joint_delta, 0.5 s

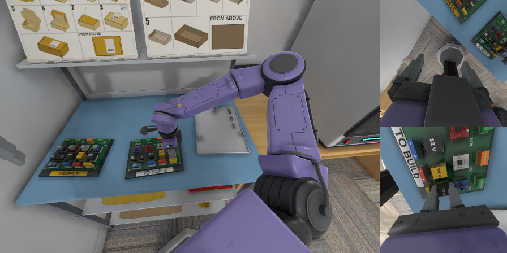R joints 126 44 48 119 84 78 -23, 431 -174 46, 0 0 -100, 90 -44 0, 27. L joints 152 43 54 100 -8 -118 84, 441 210 309, 0 0 -100, 0 -100 0, 94. Torso joints 656. Base. Head -35 48. Camera 115 -46 570, 55 -39 -74, -58 -82 0

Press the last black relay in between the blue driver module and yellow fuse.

R501500500500500501500515 B500500500
